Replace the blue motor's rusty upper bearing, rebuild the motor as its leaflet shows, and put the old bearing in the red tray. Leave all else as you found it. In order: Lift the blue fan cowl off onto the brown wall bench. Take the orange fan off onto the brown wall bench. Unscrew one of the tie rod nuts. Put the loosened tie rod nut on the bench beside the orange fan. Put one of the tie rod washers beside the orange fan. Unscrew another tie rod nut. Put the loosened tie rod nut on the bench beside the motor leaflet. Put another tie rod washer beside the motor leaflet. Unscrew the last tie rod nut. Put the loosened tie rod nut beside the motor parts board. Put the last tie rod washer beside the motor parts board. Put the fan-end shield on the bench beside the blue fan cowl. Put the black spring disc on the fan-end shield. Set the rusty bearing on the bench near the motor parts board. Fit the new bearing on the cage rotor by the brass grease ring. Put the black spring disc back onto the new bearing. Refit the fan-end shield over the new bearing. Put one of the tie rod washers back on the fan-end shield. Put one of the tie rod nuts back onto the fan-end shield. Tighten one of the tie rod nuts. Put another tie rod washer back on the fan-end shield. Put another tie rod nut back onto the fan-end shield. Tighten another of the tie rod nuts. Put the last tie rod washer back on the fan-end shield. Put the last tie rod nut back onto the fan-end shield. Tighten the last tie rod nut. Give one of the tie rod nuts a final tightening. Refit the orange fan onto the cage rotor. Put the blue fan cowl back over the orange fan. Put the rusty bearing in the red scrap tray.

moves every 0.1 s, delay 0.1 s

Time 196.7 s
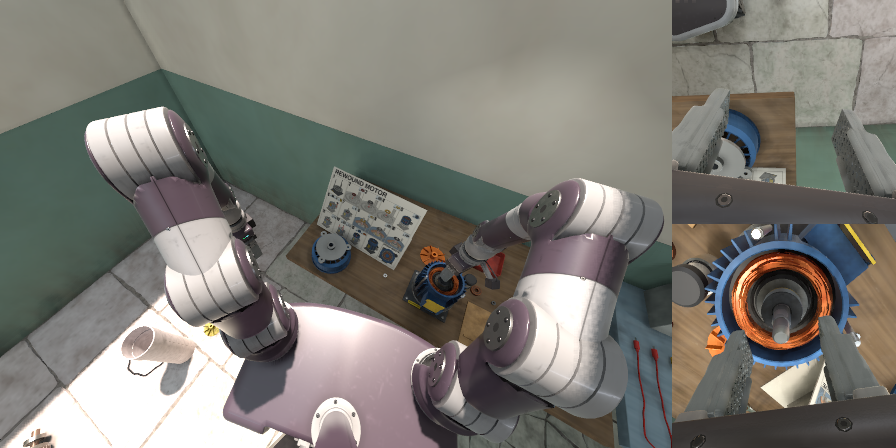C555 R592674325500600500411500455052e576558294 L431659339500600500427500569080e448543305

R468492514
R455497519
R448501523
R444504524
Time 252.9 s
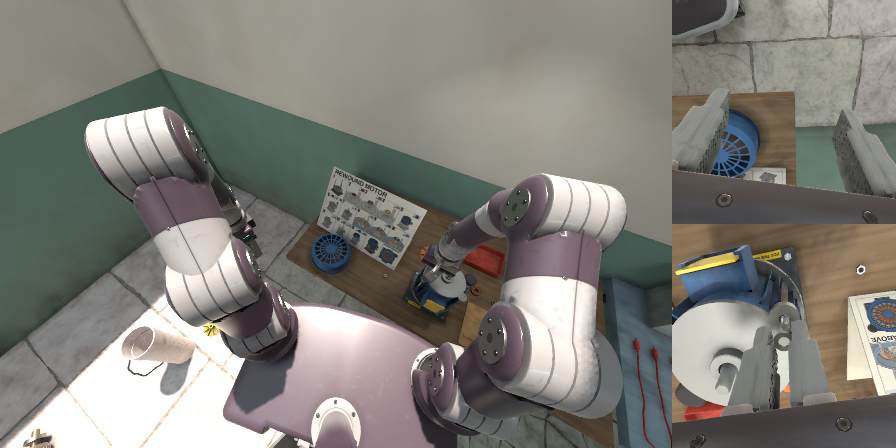C555 R575676325500600500415500552013e567557295 L431659339500600500427500569080e448543305

hold
R500505499
R499510498
R499511499
R500509499
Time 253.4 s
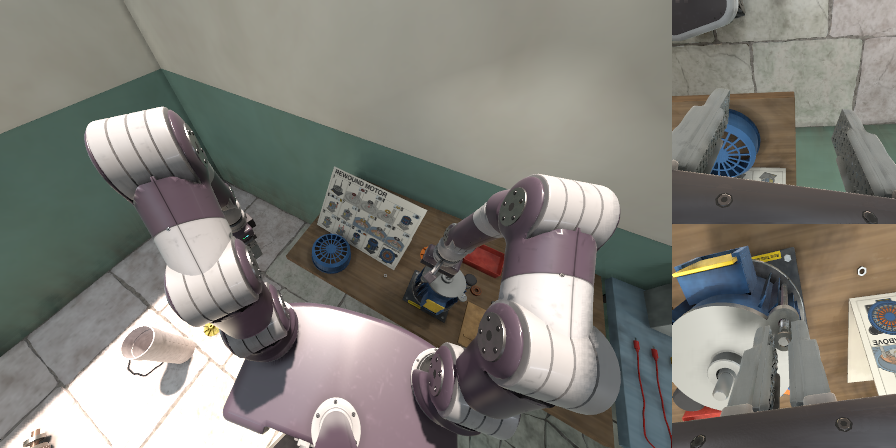C555 R575679325500600500415500552013e567558297 L431659339500600500427500569080e448543305

R501507499
R500505499
R500502499
hold
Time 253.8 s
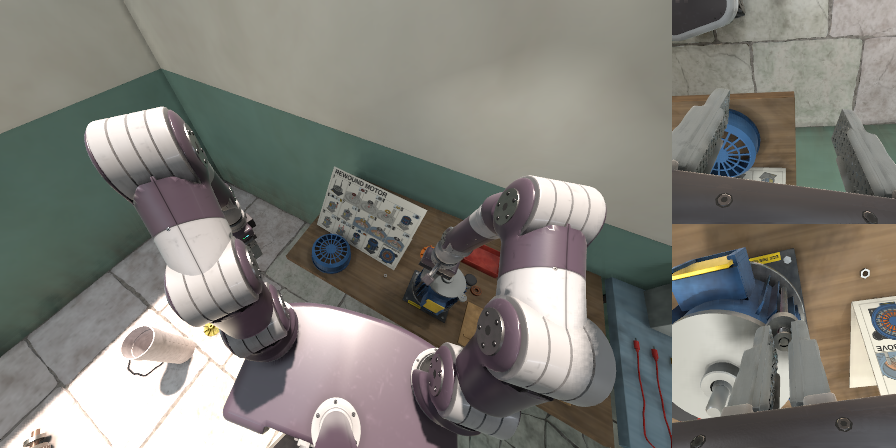C555 R575682325500600500415500552013e568561299 L431659339500600500427500569080e448543305

hold
hold
hold
R500499498
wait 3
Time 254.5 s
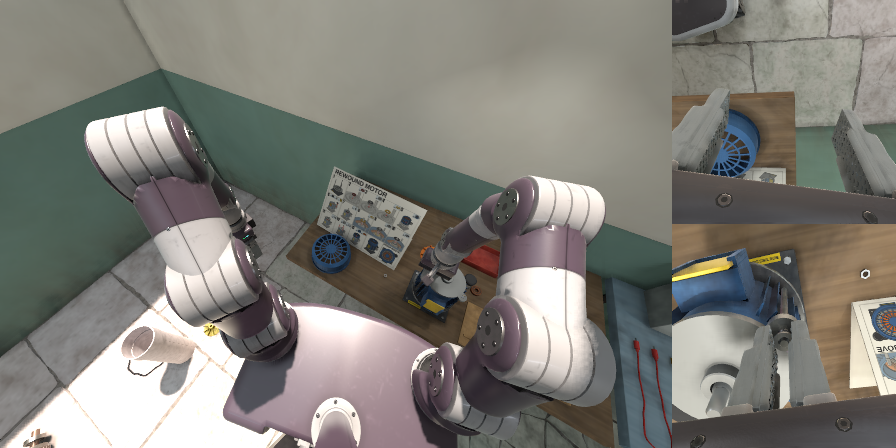C555 R575682324500600500415500552013e568561299 L431659339500600500427500569080e448543305

R500502499
R500504499
R500504499
R500504499
hold
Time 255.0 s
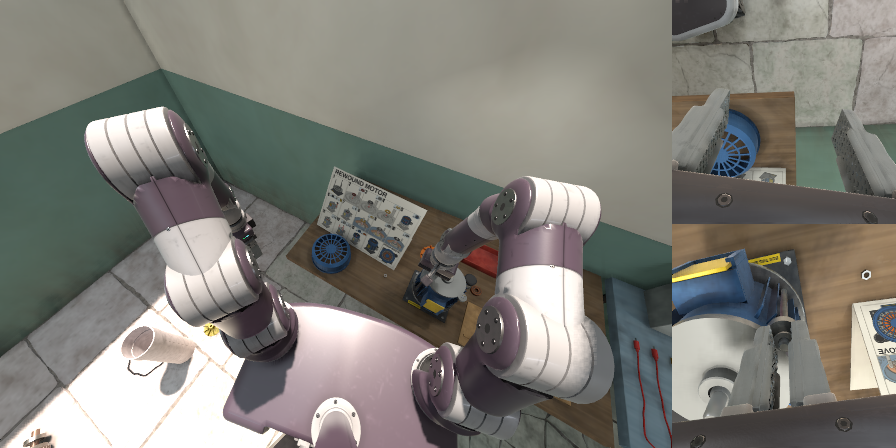C555 R575684324500600500415500552013e568562300 L431659339500600500427500569080e448543305

R500500498501500500514
R500499498500500500506
R500498499
R500491499
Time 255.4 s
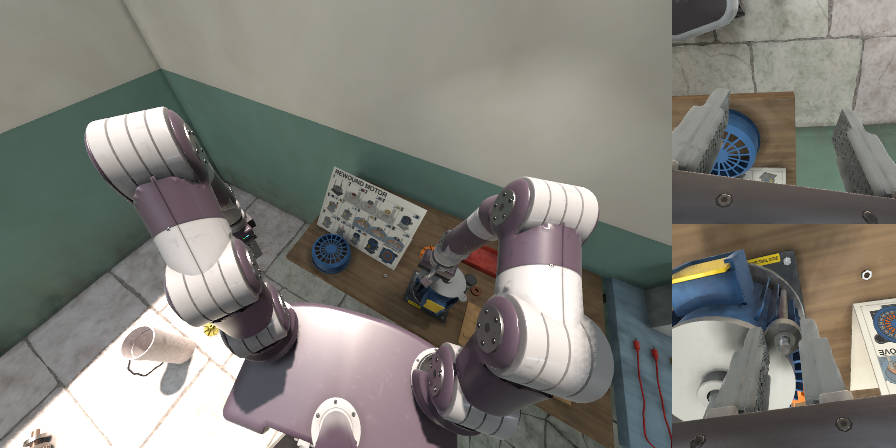C555 R575684324500600500415500552019e568562300 L431659339500600500427500569080e448543305

R500484500
R496482502
R490486507500501500506
R480493516
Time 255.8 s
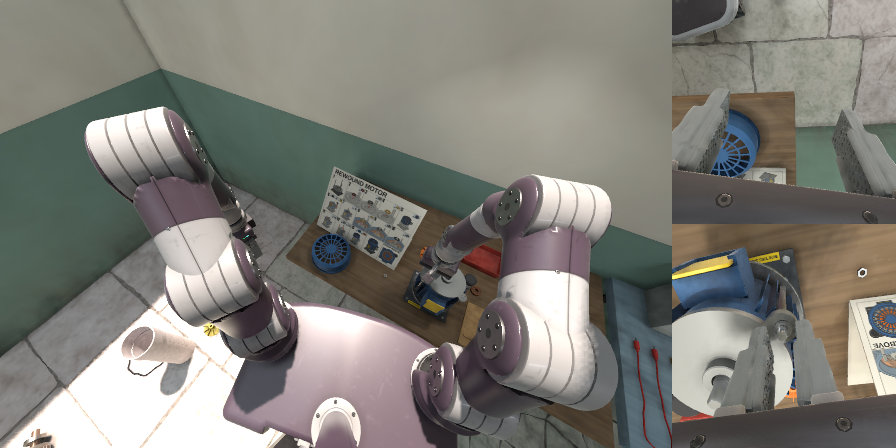C555 R574679325500600500415500552019e567559297 L431659339500600500427500569080e448543305

R471502524
R466516528
R465529528
R470540524
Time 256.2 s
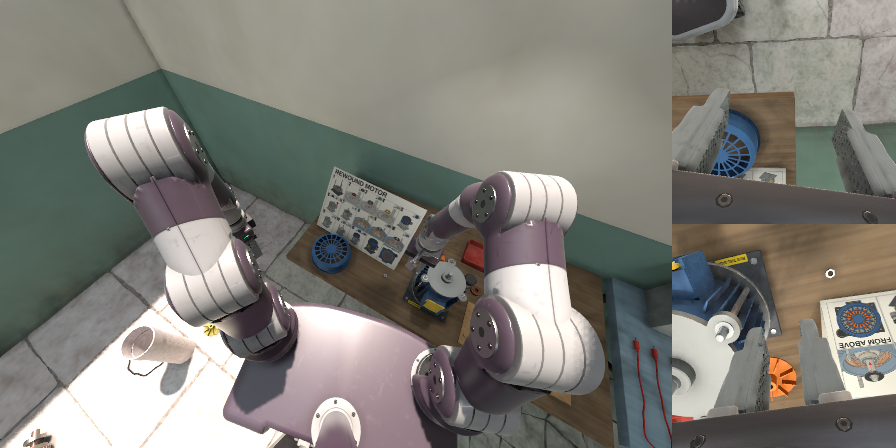C555 R563680334501600499415501553025e560561303 L431659339500600500427500569080e448543305

R476548519
R484554512
R490557507502500501500
R495554502
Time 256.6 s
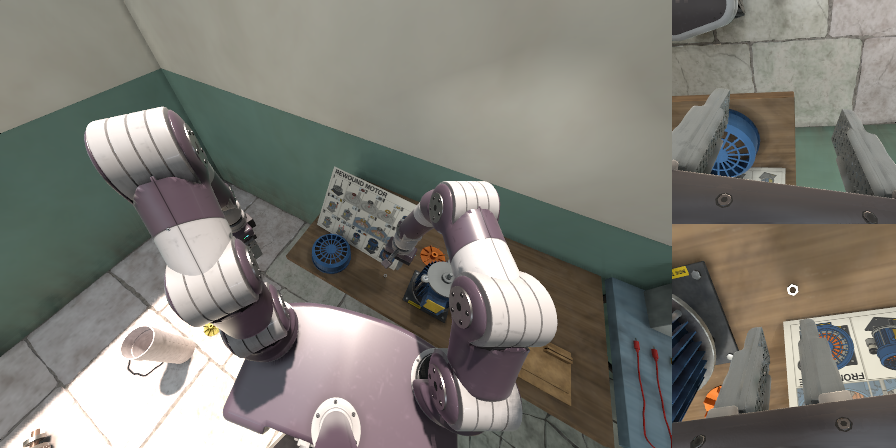C555 R553700343501600499415501553025e553579315 L431659339500600500427500569080e448543305

R498548500
R500538499
R501527499
R501514498
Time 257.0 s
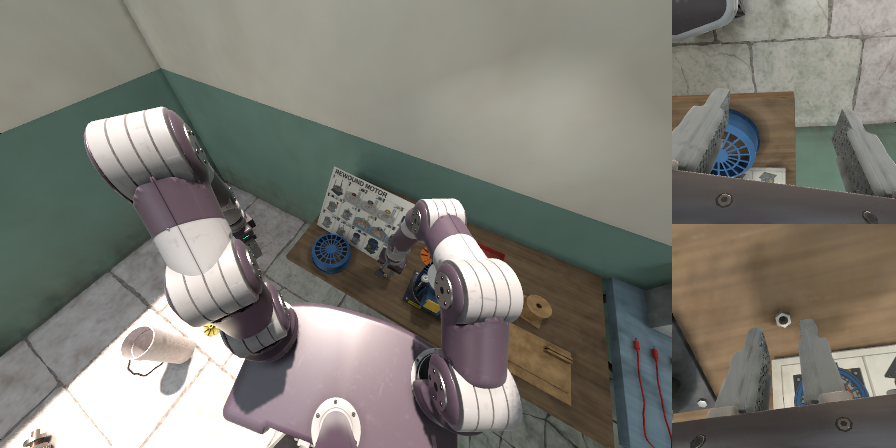C555 R551721344500600499415501553025e552597321 L431659339500600500427500569080e448543305

hold
hold
hold
R501504499500499500500
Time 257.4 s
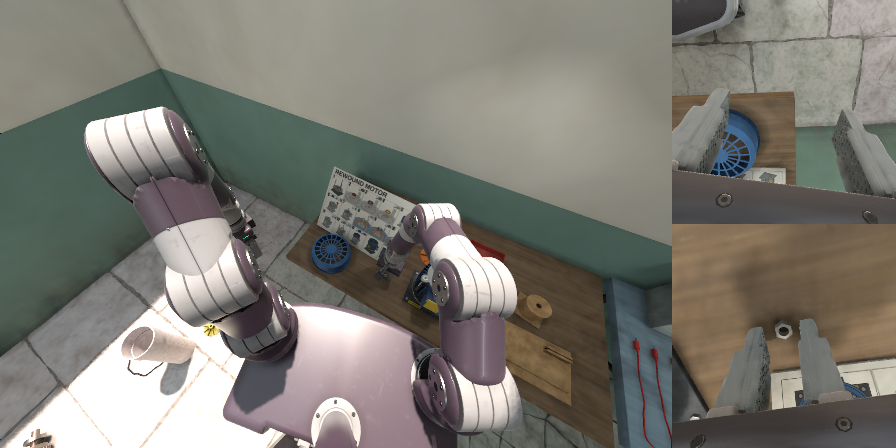C555 R551724344500600500415500553025e552601322 L431659339500600500427500569080e448543305

R501509500500498500500
R501511500
R500509499
R500505498
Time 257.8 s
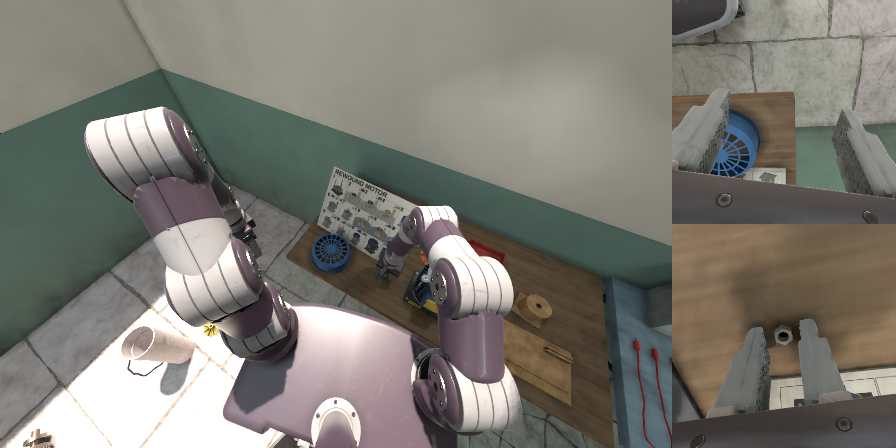C555 R552728344500600500414500552025e552604323 L431659339500600500427500569080e448543305

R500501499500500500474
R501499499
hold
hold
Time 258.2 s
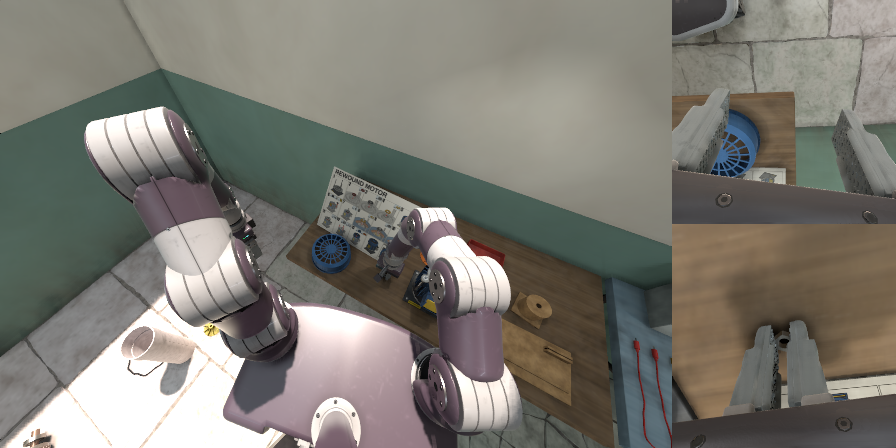C555 R551729344500600500414500552012e552605323 L431659339500600500427500569080e448543305

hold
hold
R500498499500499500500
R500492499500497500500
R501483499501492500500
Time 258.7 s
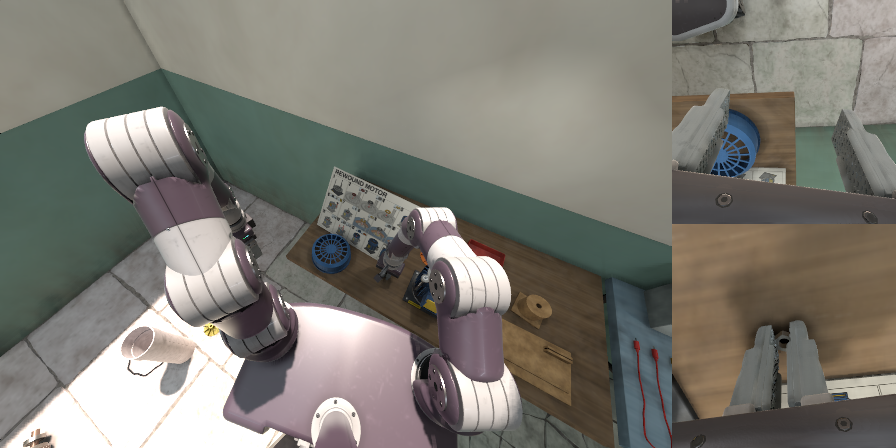C555 R551728344500600500414500551012e552605323 L431659339500600500427500569080e448543305

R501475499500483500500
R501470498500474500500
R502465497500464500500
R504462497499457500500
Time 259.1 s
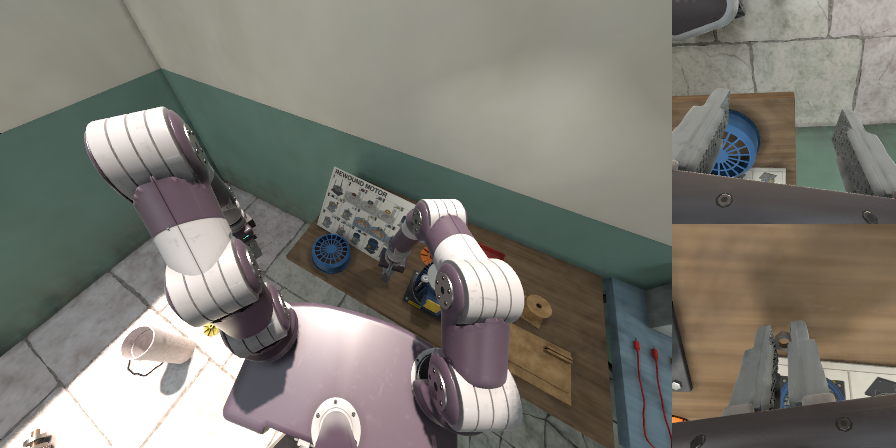C555 R552717343500600501403500523013e552596321 L431659339500600500427500569080e448543305

R505462496499453499500
R505464495499452499500
R506465494499452500500
R507466493499451500500
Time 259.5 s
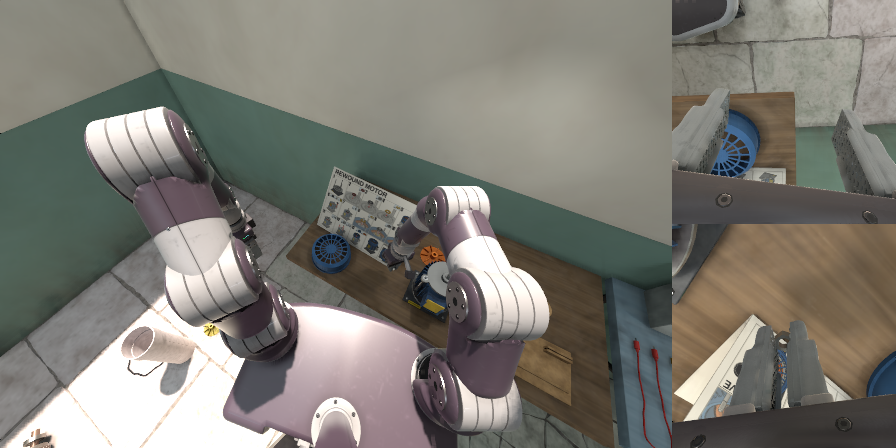C555 R553702342500600501410500456012e554582316 L431659339500600500427500569080e448543305

R509468493500451499500
R510469492500451499500
R511470490499451500500
R513470488499452500500
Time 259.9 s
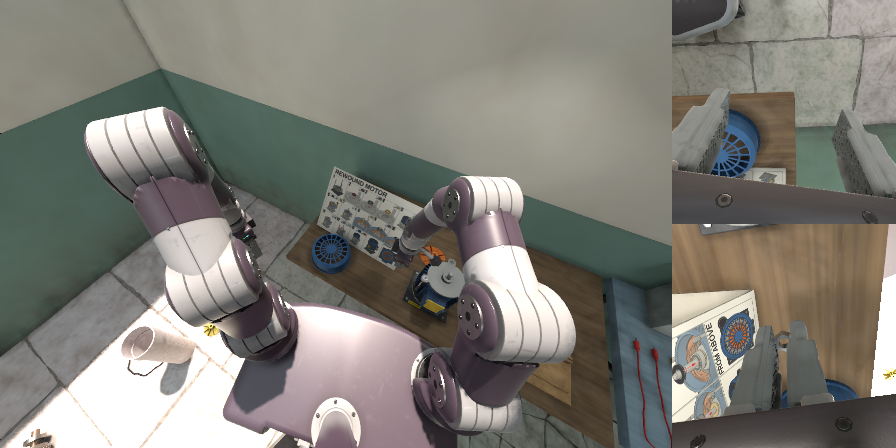C555 R557688339500600501462501407012e556570309 L431659339500600500427500569080e448543305

R515471487500452499500
R518472485500451499500
R522475482499451499500
R525478479499454499500
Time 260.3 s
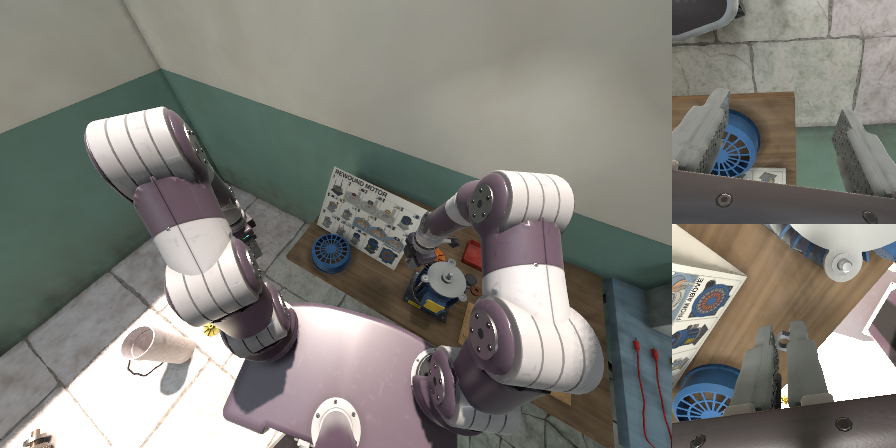C555 R564676334500600501532501405012e559560301 L431659339500600500427500569080e448543305

R525485479500460500500
R523492480500467500500
R518501485499477499500
R511508491499486499500
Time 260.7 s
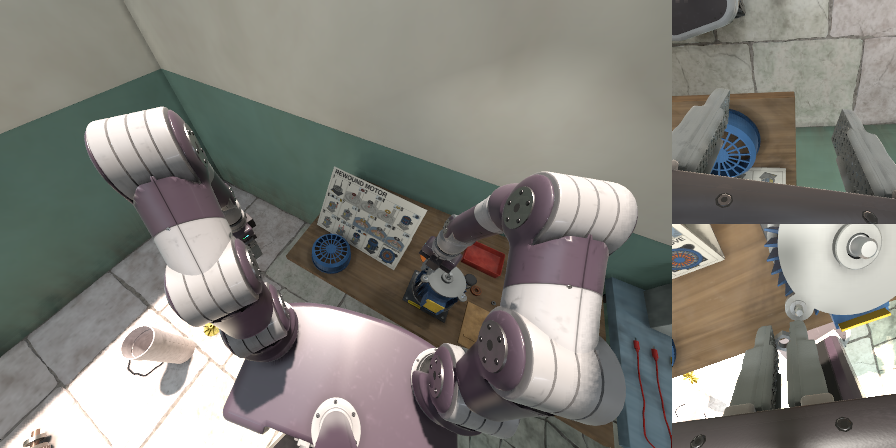C555 R573671326499600501577501436012e565554293 L431659339500600500427500569080e448543305

R505511496
R501509498
R500507499
R500505499
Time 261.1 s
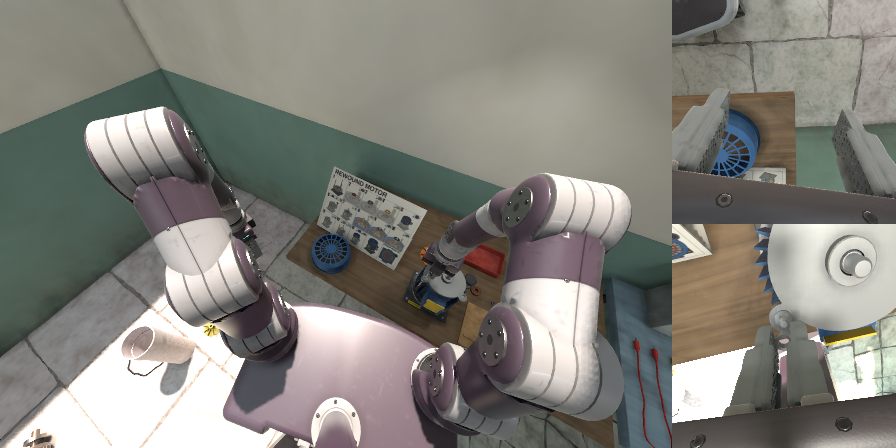C555 R575676324500600500582500443012e567556294 L431659339500600500427500569080e448543305

hold
hold
hold
R501504499
R501509499
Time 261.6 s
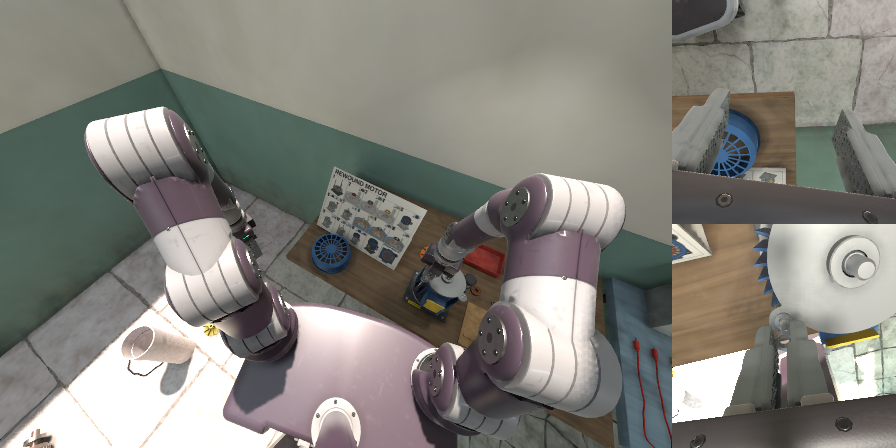C555 R575677325500600500582500442012e567557295 L431659339500600500427500569080e448543305

R501510500501499500500
R501508500
R501506499
R500505499
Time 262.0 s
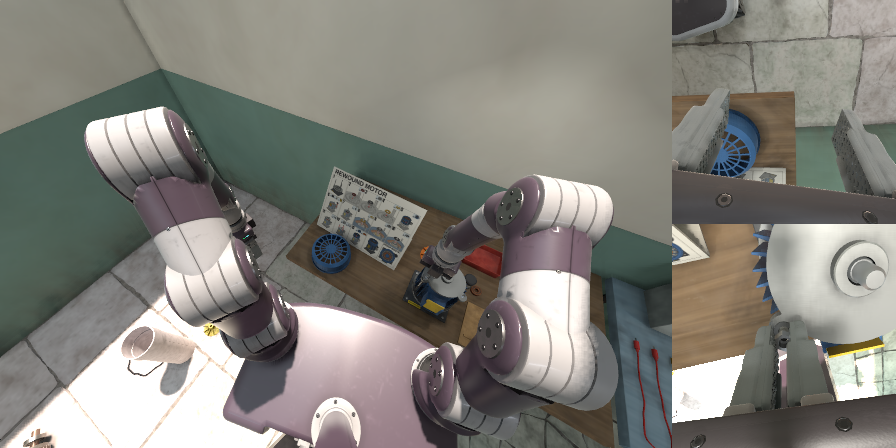C555 R576680325500600500582500443012e568559298 L431659339500600500427500569080e448543305

R500504499
R500504499
hold
hold
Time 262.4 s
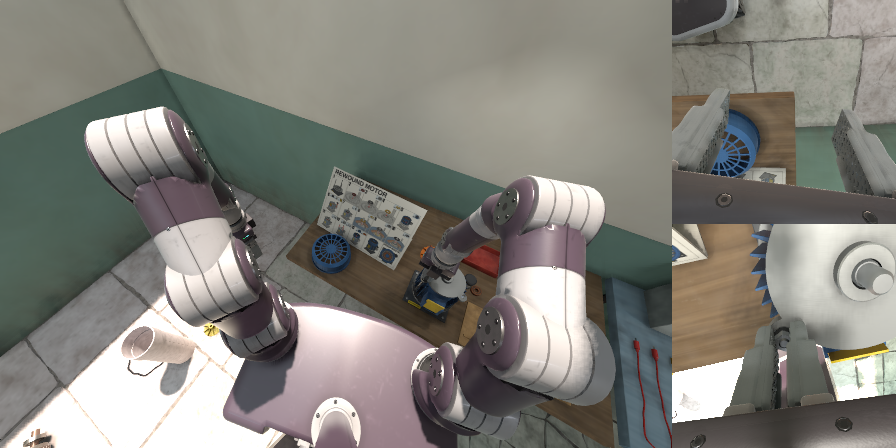C555 R576682325500600500582500443012e568561299 L431659339500600500427500569080e448543305

hold
R501501498500525500500
R501501498500549500500
R501502498500558500500
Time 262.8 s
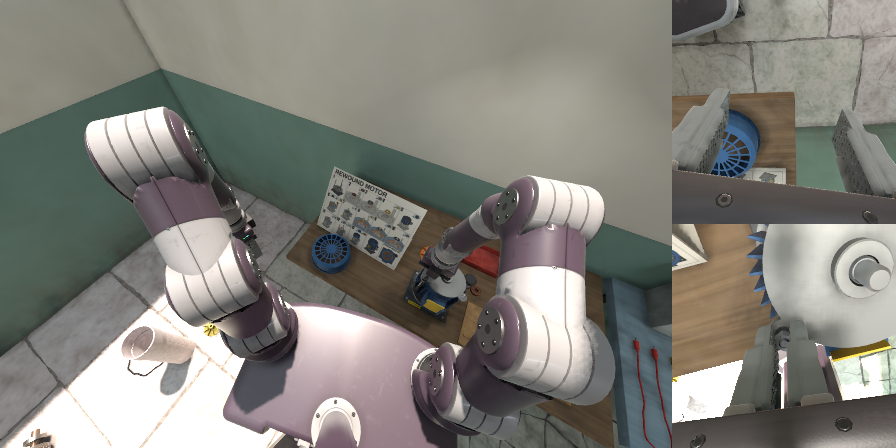C555 R576682325500600500574500433012e568561299 L431659339500600500427500569080e448543305

R500502498500559501500
R500502498500559501500
R500502499500560501500
R500502499500560501500
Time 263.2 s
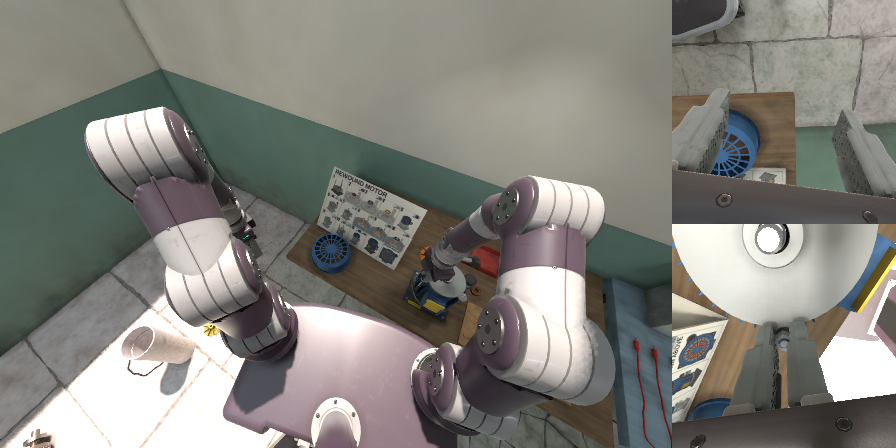C555 R576682325500600500497500400012e568561299 L431659339500600500427500569080e448543305

R500502499500559500500
R500502499500559500500
R500502499501559501500
R500502499501559501500
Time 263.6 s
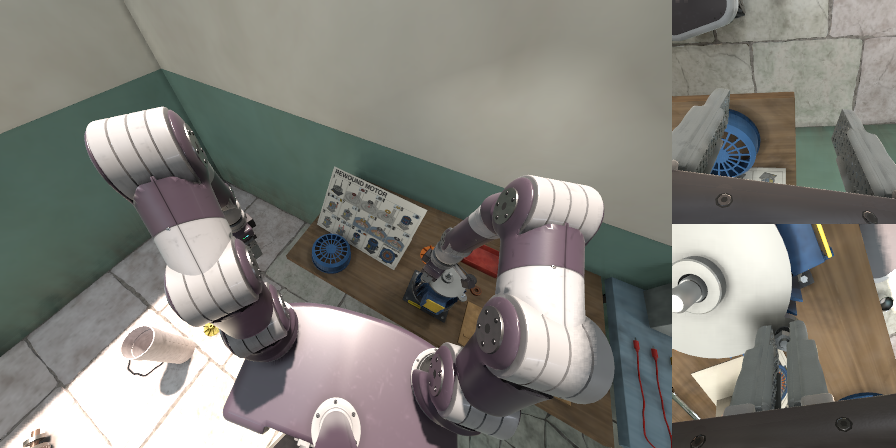C555 R576683325501600500421500438012e568561299 L431659339500600500427500569080e448543305

R500502499500559501500
R500502499500560501500
R500502500500560501500
R500502500500559501500
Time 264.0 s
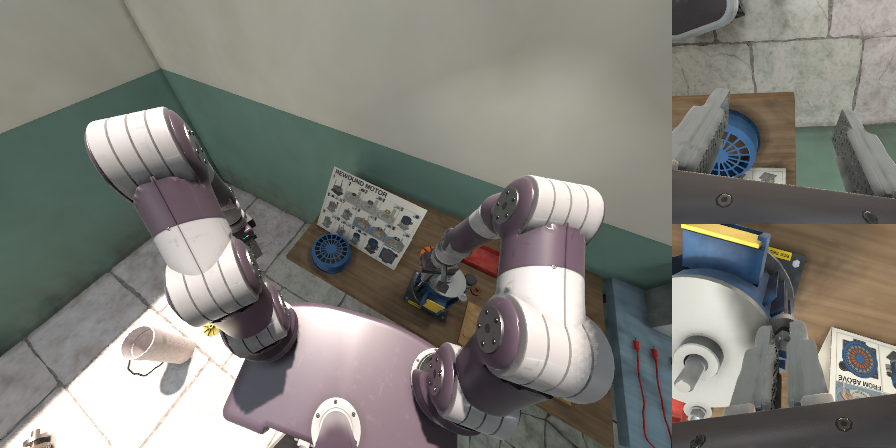C555 R576683325500600500402500520012e568561299 L431659339500600500427500569080e448543305

R500502500501559500500
R501502500501559500500
R501502500500559501500
R501502500501560501500
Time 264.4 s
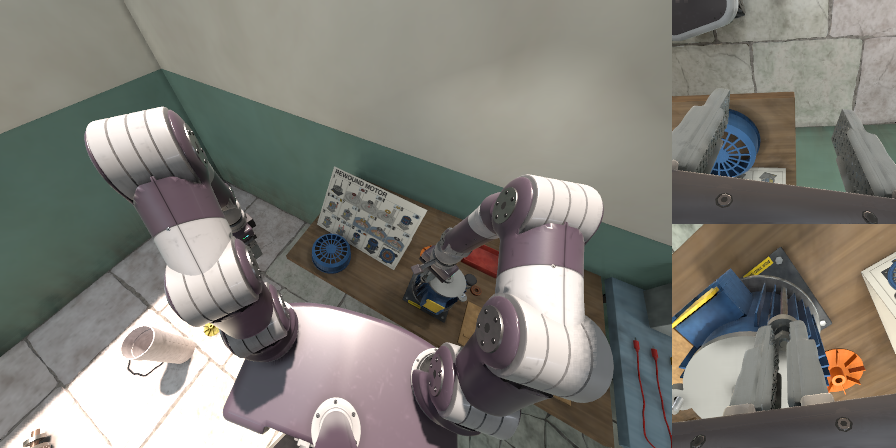C555 R575683325500600500452500588012e568561300 L431659339500600500427500569080e448543305

R501502499501559500500
R501502499500560500500
R501502499500559501500
R501502499501559500500
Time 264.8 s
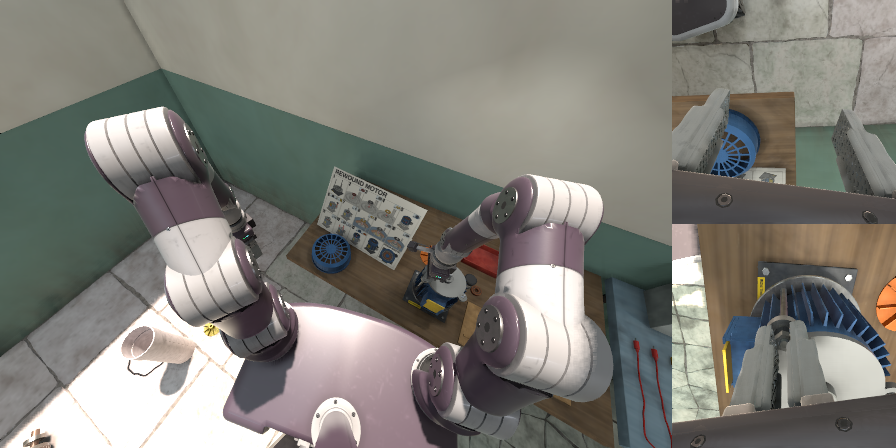C555 R575683325500600500537500593012e568561300 L431659339500600500427500569080e448543305

R501502499501556500500
R501502499500535500500
R501501499500513500500
hold
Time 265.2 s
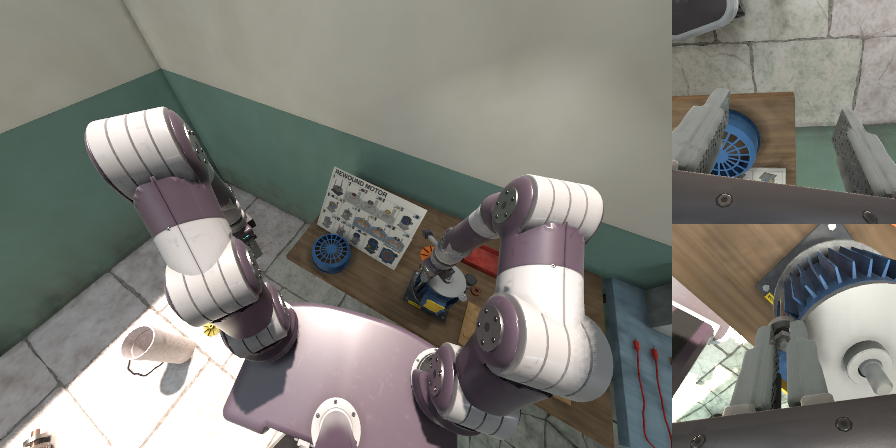C555 R576683325500600500589500545012e569561300 L431659339500600500427500569080e448543305

hold
R501500499
hold
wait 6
R501499499500500500514
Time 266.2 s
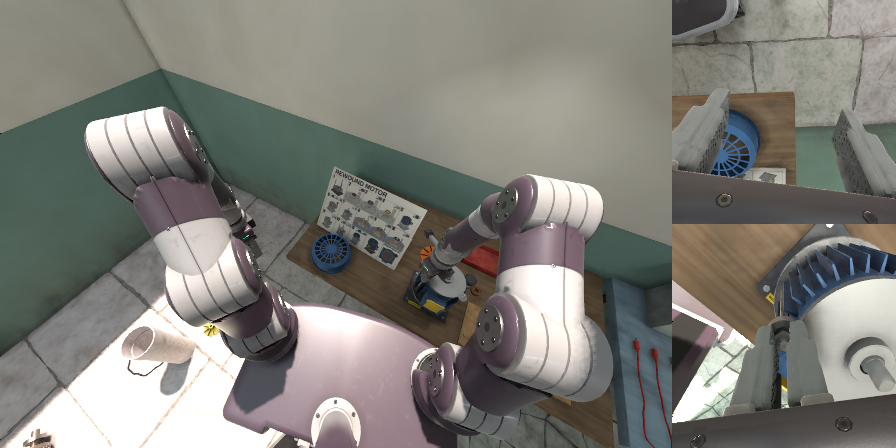C555 R576683325500600500590500543012e568561300 L431659339500600500427500569080e448543305

R501499499500500500509
hold
R500500499
hold
R500500498500485500500
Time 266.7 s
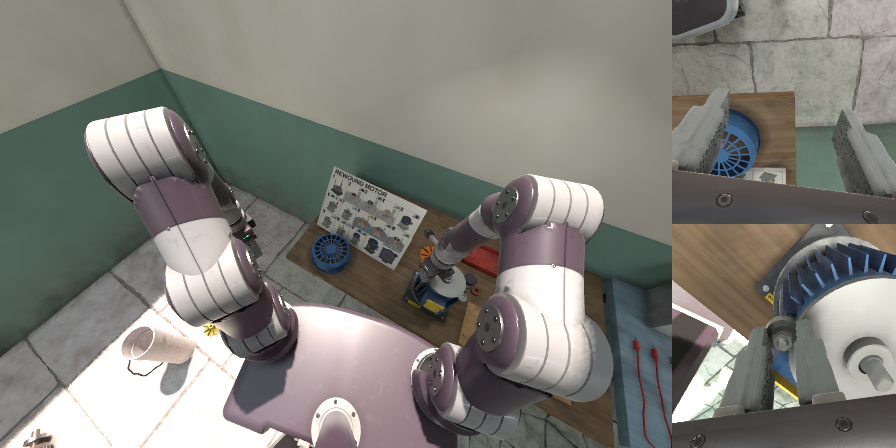C555 R575683325500600500590500543021e568561300 L431659339500600500427500569080e448543305

R500500498500462500500
R501499498500447500500
R501499499500442500500
R500499499500441500500
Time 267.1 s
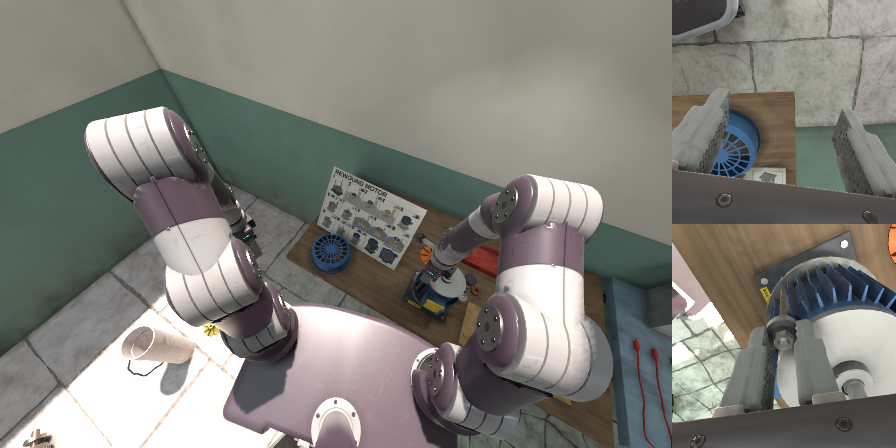C555 R576683325500600500561500579021e568561300 L431659339500600500427500569080e448543305

R500500499500441500500
R500500499500441500500
R500499499500441500500
R500499499500441500500
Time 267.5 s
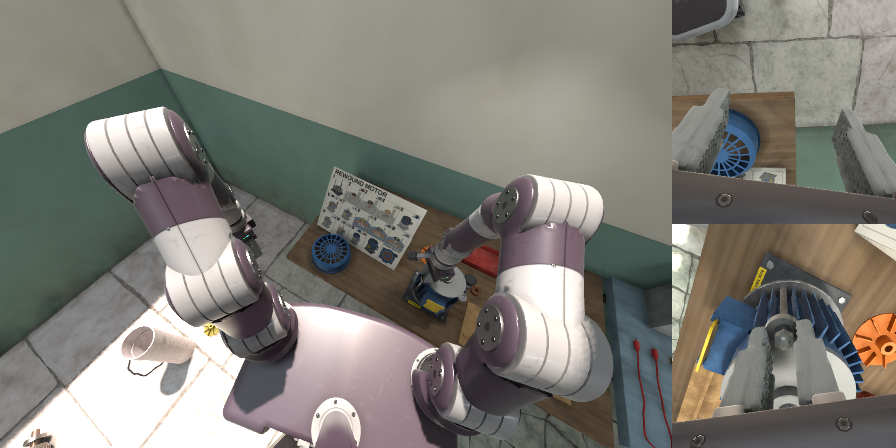C555 R576683325500600500478500598021e569561300 L431659339500600500427500569080e448543305

R500499499500441500500
R500500499500441499500
R500500499500441499500
R500499498500442500500
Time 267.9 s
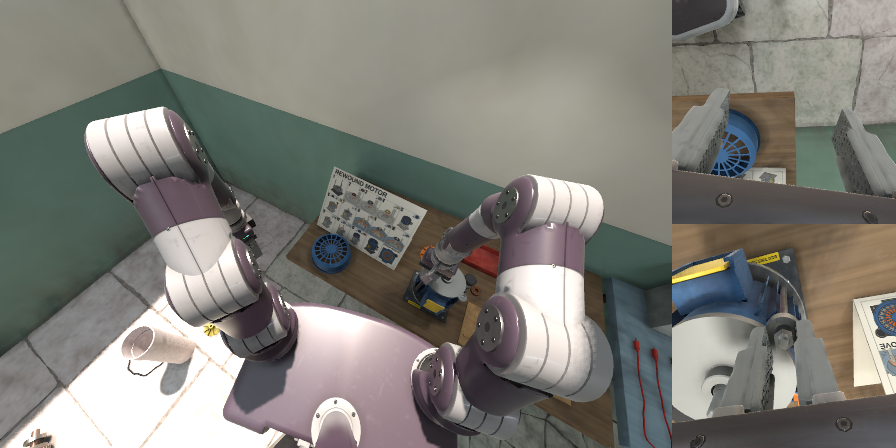C555 R575683325500600500411500546021e568561300 L431659339500600500427500569080e448543305

R501499498500441500500
R501499499500441500500
R500500499500441500500
R500500499500442499500
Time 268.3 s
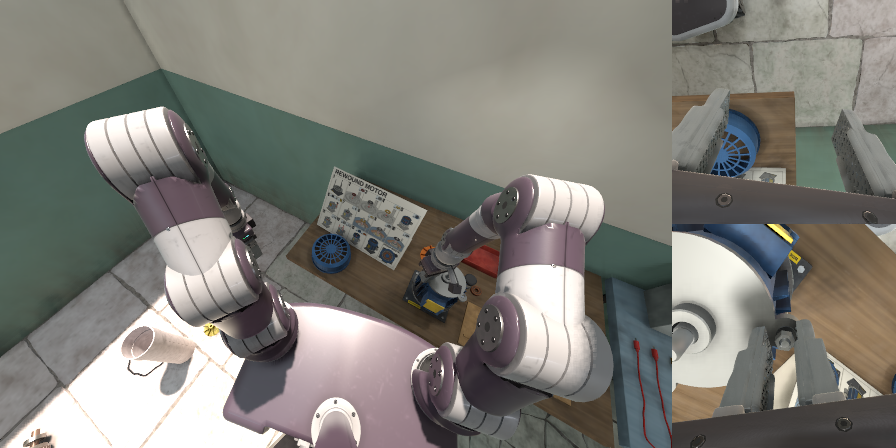C555 R576683325500600500408500461021e569561300 L431659339500600500427500569080e448543305

R500499499500442499500
R500499499500441500500
R500499499500441500500
R501499499500441500500
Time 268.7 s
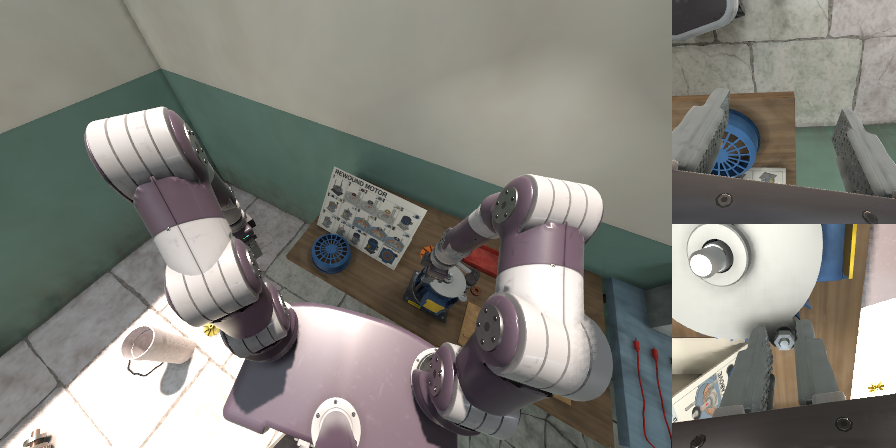C555 R575683325500600500470500405021e568561300 L431659339500600500427500569080e448543305

R501499499501442500500
R500500499501441500500
R500499499500441499500
R500499499500456499500
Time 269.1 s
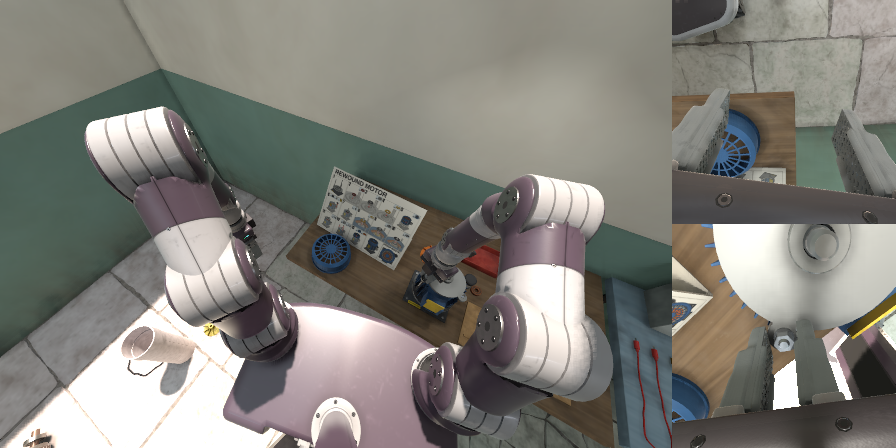C555 R576683325500600500554500416021e569561300 L431659339500600500427500569080e448543305

R500499499500480500500
hold
hold
R501500499501500500479
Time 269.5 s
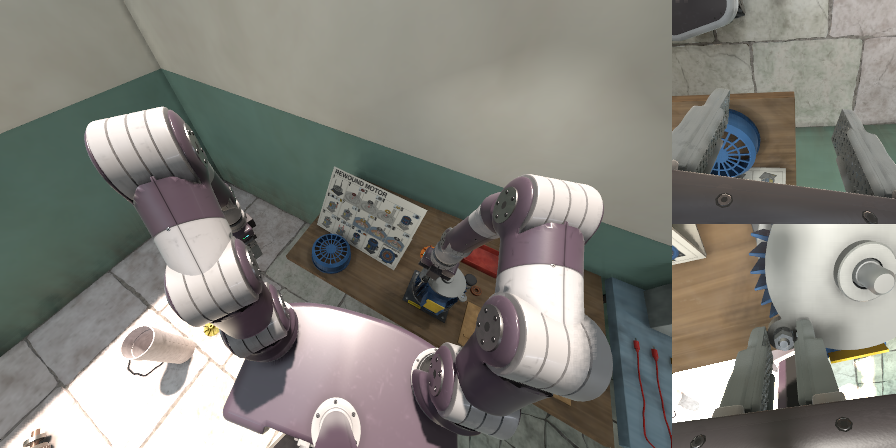C555 R576683325500600500582500443021e568561300 L431659339500600500427500569080e448543305

hold
hold
R500499498
R500499498500501500500
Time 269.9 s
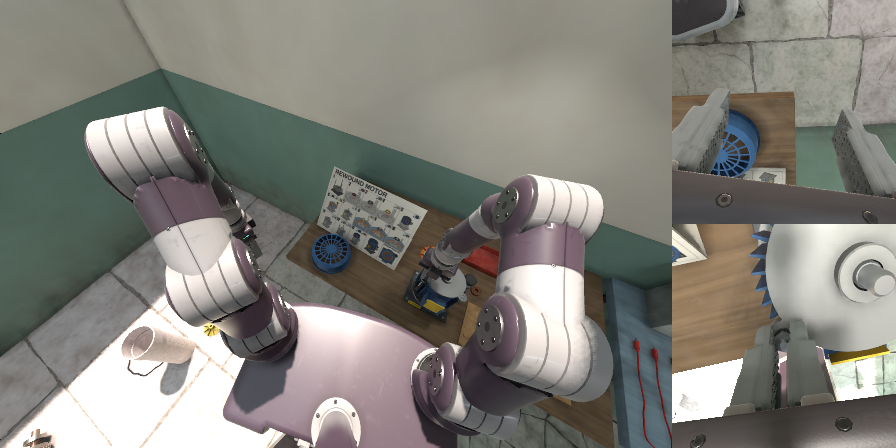C555 R576683325500600501582500443012e569561299 L431659339500600500427500569080e448543305

R500499498500516500500
R500499498500539500500
R500499498500553501500
R500499498500557501500
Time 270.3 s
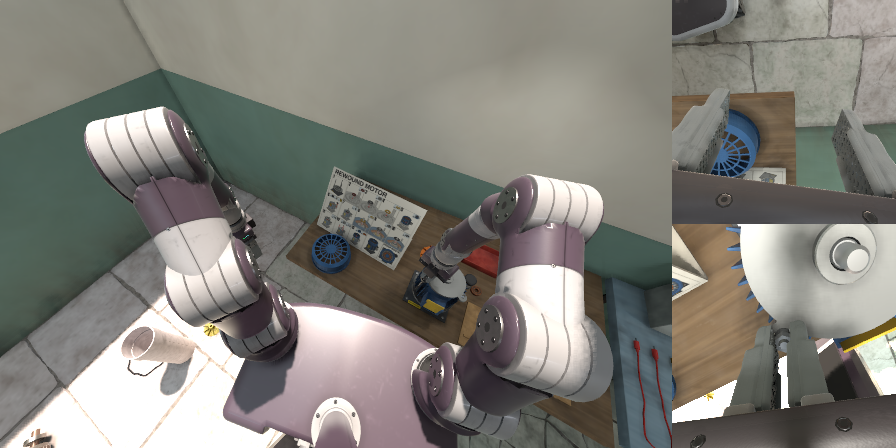C555 R576683325500600500556500417012e568561299 L431659339500600500427500569080e448543305

R500499499500559501500
R500499499500559501500
R500499499500559501500
R500499499500559501500
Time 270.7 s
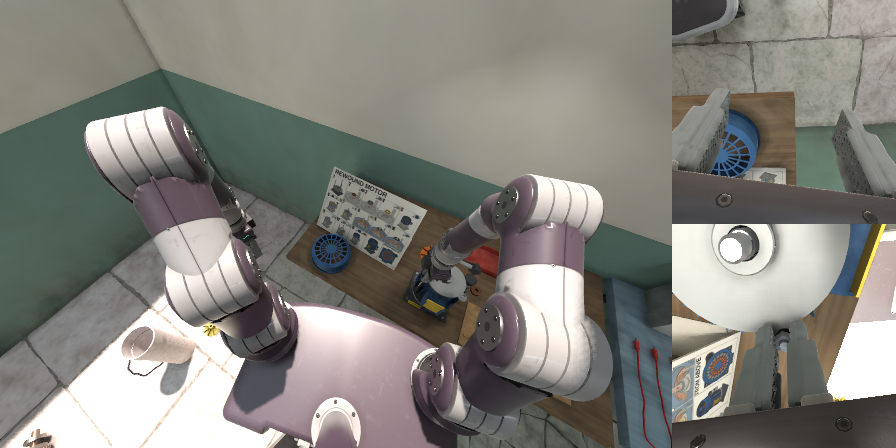C555 R576683325500600500473500404012e568561300 L431659339500600500427500569080e448543305

R500499499500558501500
R500499500500558501500
R500499500500558501500
R500499500500559500500
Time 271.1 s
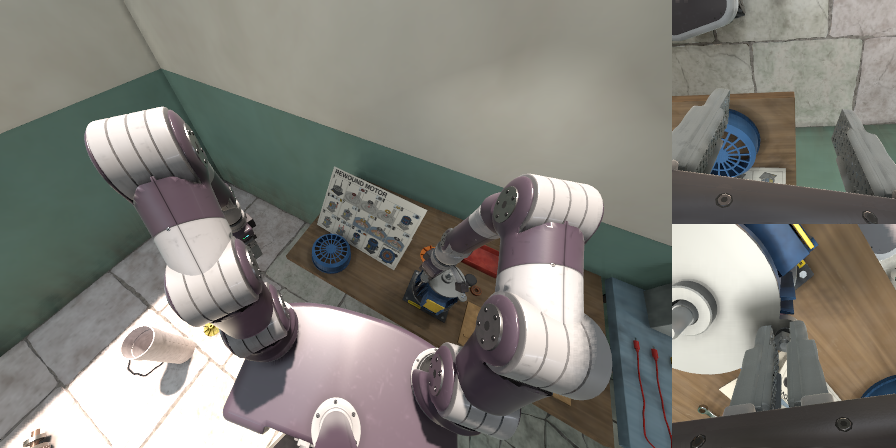C555 R576683325500600500409500459012e569561300 L431659339500600500427500569080e448543305

R500499500500559500500
R501499500501559501500
R501499500501558501500
R501499500501558500500
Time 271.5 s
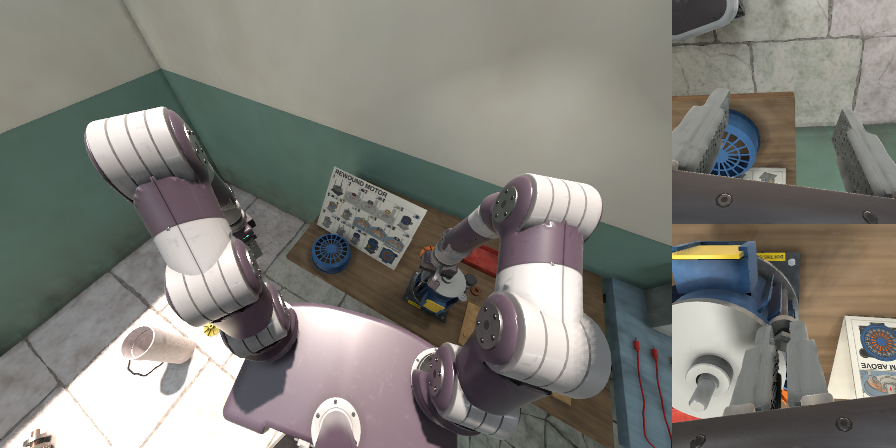C555 R576683324500600500410500544012e569561300 L431659339500600500427500569080e448543305

R501499500501559500500
R501499500501559500500
R502499500501559500500
R502499499501559500500
